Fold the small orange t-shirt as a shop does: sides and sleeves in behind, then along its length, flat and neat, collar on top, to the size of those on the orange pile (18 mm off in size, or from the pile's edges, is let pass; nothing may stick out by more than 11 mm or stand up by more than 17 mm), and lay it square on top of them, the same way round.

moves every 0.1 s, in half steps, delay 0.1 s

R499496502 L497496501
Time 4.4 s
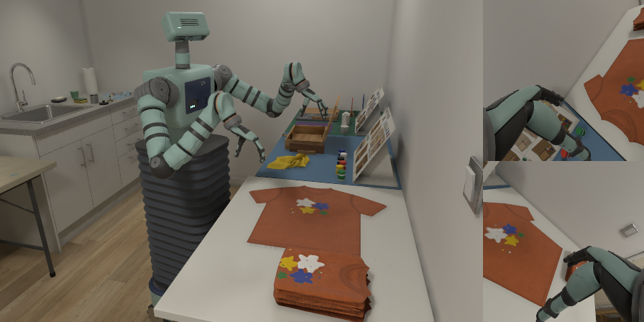C520 R504605545500600500588500452081t513490603i518589604m503590605e430609539 L573591627500600500412500548081t513510603i518411604m503410605e537595691

B500496502
R497498501 B501486508
B503473516
B505460523
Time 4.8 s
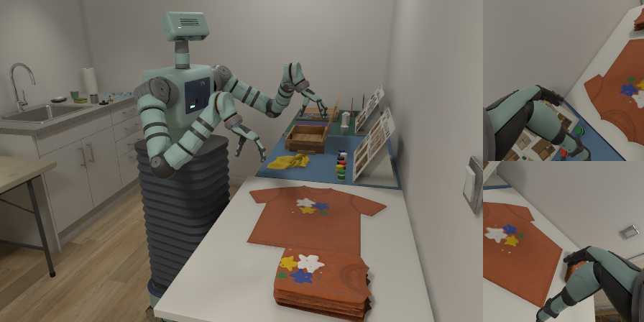C520 R505604544500600499589500454081t513490603i518589604m503590605e430609537 L572591627499600499411500546081t513510603i518411604m503410605e535595690

B505450528
L494496489 B506444532
B507441533
L499498506 B507441533
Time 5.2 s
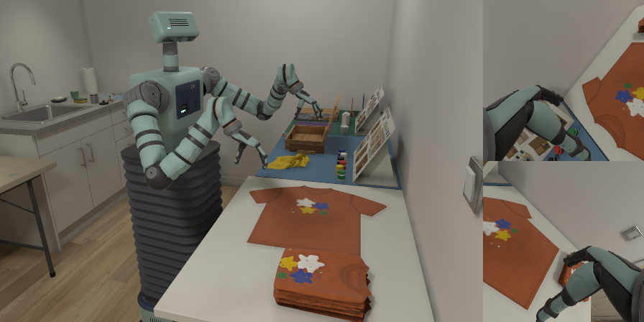C520 R505605527500600500592500462081t513490603i518589604m503590605e432609518 L565590616500600500407500538081t513510603i518411604m503410605e524595678

B506446531
B505453527
B504463521
B503475515
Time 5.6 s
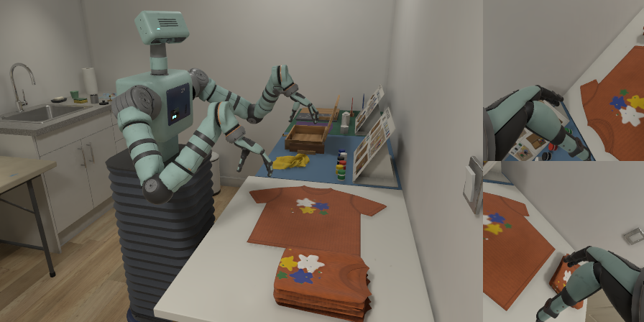C520 R508605512500600501596500471081t513490603i518589604m503590605e436609495 L559591606500600500404500529081t513510603i518411604m503410605e512595665

B501488507
hold
hold
hold
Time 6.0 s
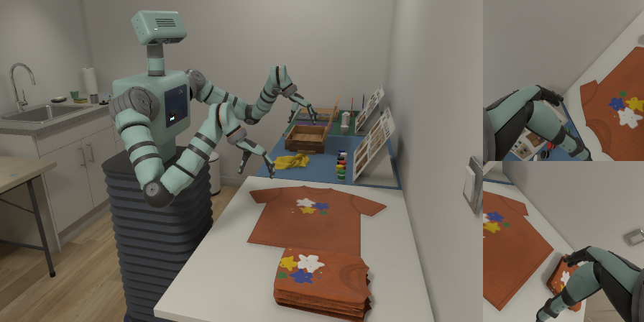C520 R509605510500600500596500472081t513490603i518589604m503590605e438609489 L558591605500600500404500528081t513510603i518411604m503410605e509596661

hold
hold
hold
hold
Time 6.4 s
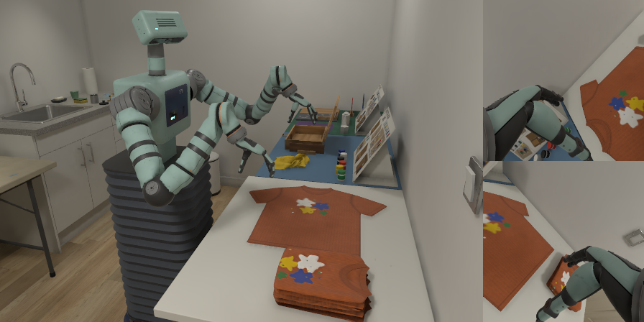C520 R509605510500600500596500472081t513490603i518589604m503590605e438609489 L558591605500600500404500528081t513510603i518411604m503410605e509595661

hold
hold
R502498490500502500500t500501501i500499501m500498500 L505502503t500499500i500501500m500502500
R508500473500506500500t500507501i500493501m500493500 L513506501t500493501i500507501m500507500
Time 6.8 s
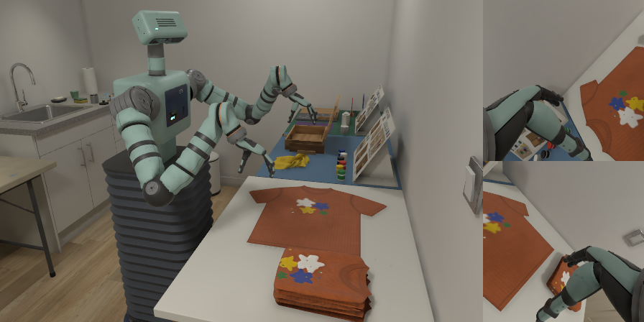C520 R509605510500600500596500472081t513490603i518589604m503590605e438609489 L558591605500600500404500528081t513510603i518411604m503411605e509595660

R512502466500508500500t500511501i500488501m500488500 L517508501t500488501i500512501m500512500
R513504462500508500500t500507501i500490500m500488500 L522510501t500492501i500512501m500512500
R516504457498510499500t500505500i500494499m500495500 L523512502t500495500i500505500m500505500
R518502453498510499500t500504500i500500499m500496500 L525514503t500495500i500503500m500504500
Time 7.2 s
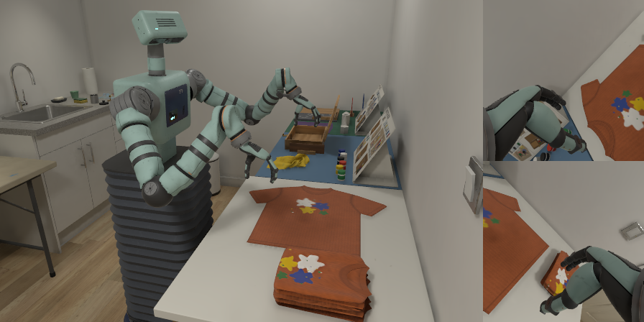C520 R512606502499600500594501466065t513499605i518576606m503577605e437609489 L563594606499600500404500528064t513500605i518424606m504423605e509596660

R519502449498510499500t500504500i500499500 L529514505t500492500i500503500m500502500
R521504446498512499500t500503500i500498500 L530516503t500499500i500501500
R521506446501512498500t500513500i500491500m500495500e508496502 L530516503t500494500i500503500m500503500
R517504449501512498500t500503500i500499500m500499500 L527514504t500501500i500499500m500501500
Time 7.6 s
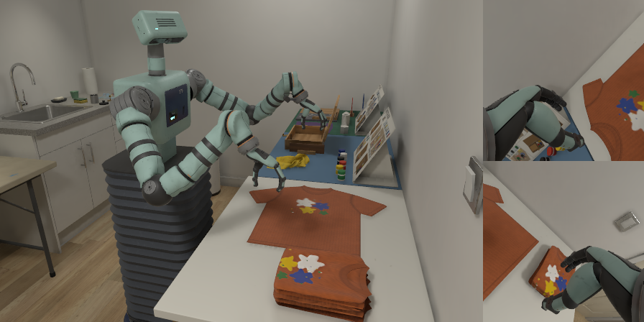C520 R517607491499600500591501460059t513503605i518575606m503575605e438607488 L569597606499600500404499528057t513495605i518426606m504425605e509596660

R516502457498510499500t500499500i500502500 L524512505i500499500
R513502462498508499500m500502500 L521510503i500499500
R512502466498508499500 L518508504
R509500471498508499500 L514506502
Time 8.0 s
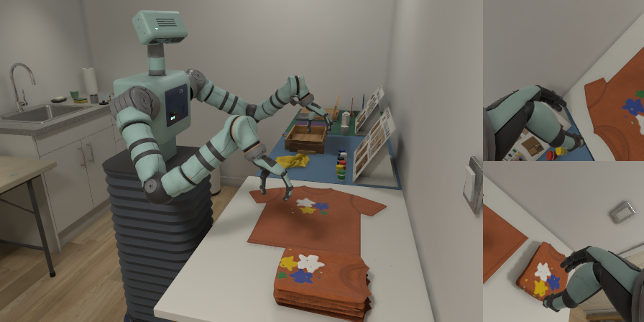C520 R522609480500600500588501452056t513506605i518574606m503574605e439606487 L576601607500600500404500528057t513495605i518426606m504426605e509595659

R505498485 L506502501
hold
hold
hold
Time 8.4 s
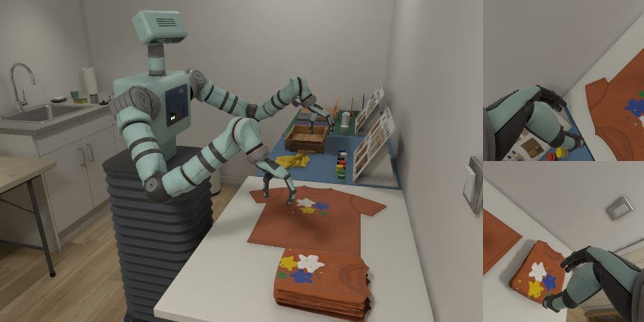C520 R523609477500600500586500450056t513505605i518574606m503574605e440605486 L577602607500600500404500528057t513495605i518426606m504426605e510594659

hold
hold
R496494503 L496496503
R496494505 L496494503
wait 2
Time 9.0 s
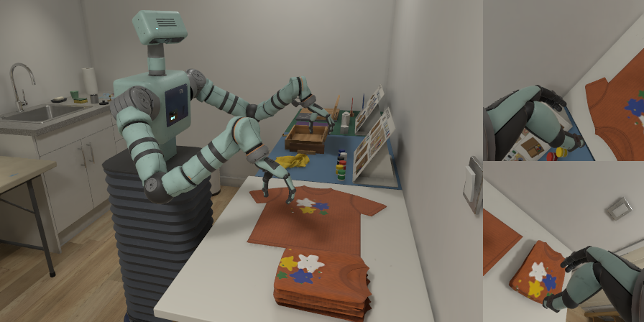C520 R523609477500600500586500450056t513505605i518574606m503574605e440605486 L577602607500600500404500528057t513495605i518426606m504426605e510594659

hold
R511496510500498500500 L502500501
R525496516500496500500 L509502500
R533496520500494500500 L512504499
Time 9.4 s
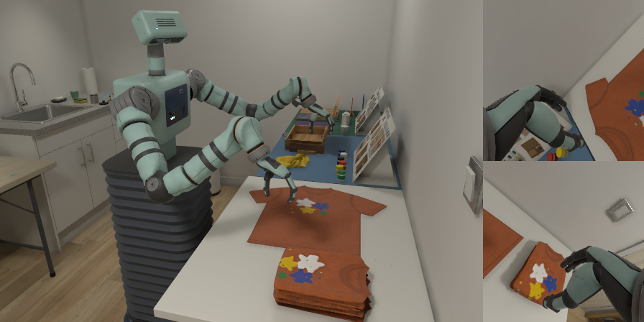C520 R524609478500600500587500451056t513505605i518574606m503574605e441605487 L578602607500600500404500528057t513495605i518426606m504426605e510594659

R537496524500492500500 L512506499
R542496528501492498500 L513506500
R546496530501492498500 L516506499
R549496532498492499500 L519506498
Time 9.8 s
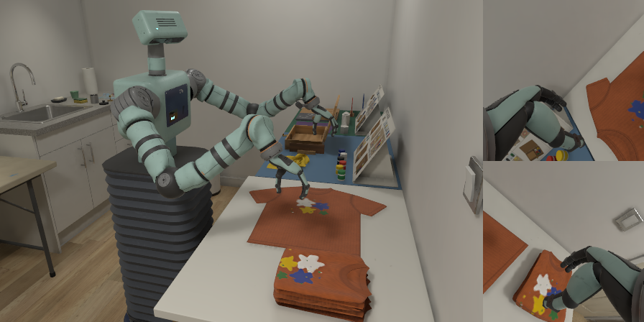C520 R534609484500600500590500456056t513505605i518574606m503574605e448602489 L581604606500600500404500528057t513495605i518426606m504426605e510593658

R555496534498490499500 L519508498
R557496533501490498500 L521508499
R555498534501490498500 L521508499501500498500
R551496533501490498500 L517508497
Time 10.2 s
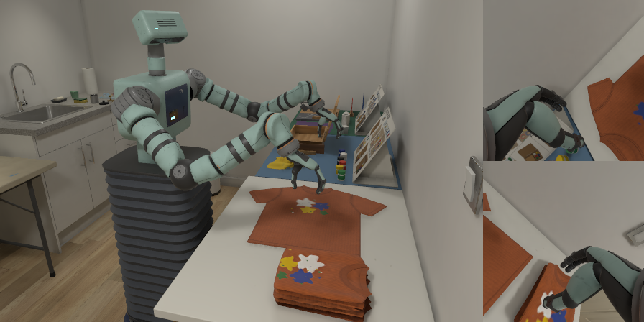C520 R546609491500600500593500462056t513505605i518574606m503574605e457598494 L587606605500600500404500528057t513495605i518426606m504426605e512591656

R547496531501490498500 L514506498
R543496527498492499500 L514504498
R535496523498494499500 L512504497
R532496522501494498500 L510504498
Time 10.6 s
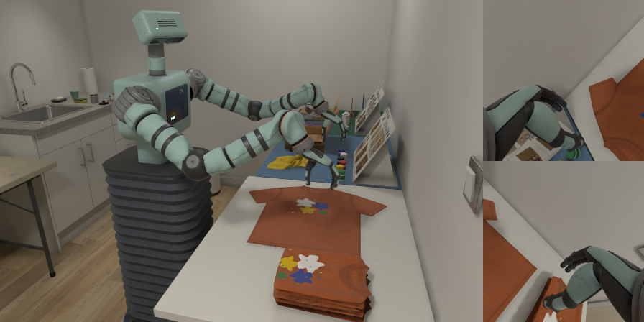C520 R557609497499600500595501468056t513505605i518574606m503574605e465593499 L591608605500600501404500528057t513495605i518426606m504426605e513589654

R527496517501494498500 L507502499
R513496510 L503500499
L500498500
hold
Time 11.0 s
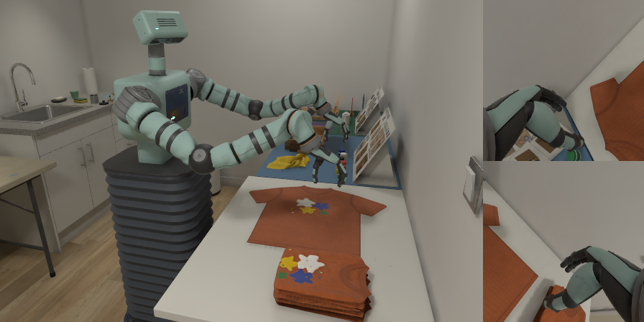C520 R562609500500600500596500472056t513505605i518574606m503574605e470589502 L593610604500600500404500528057t513495605i518426606m504426605e513588653

hold
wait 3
R498498499
hold
hold
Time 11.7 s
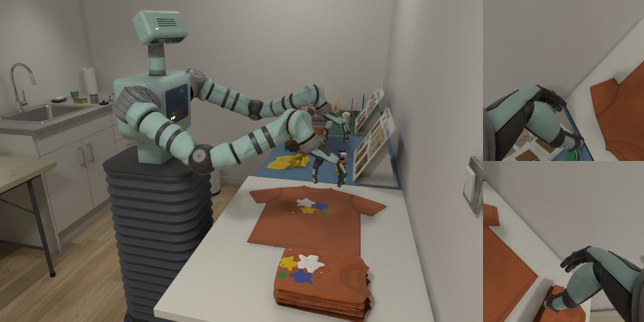C520 R562609500500600500596500472056t513505605i518574606m503574605e470590502 L593610604500600500404500528057t513495605i518426606m504426605e513588653

hold
R497500501 L497500501500502500500
R497510501e505514504 L497510501e501514494
R497522501e506532505 L497522501e503532493
R497536501e507546503 L497536501e505546494
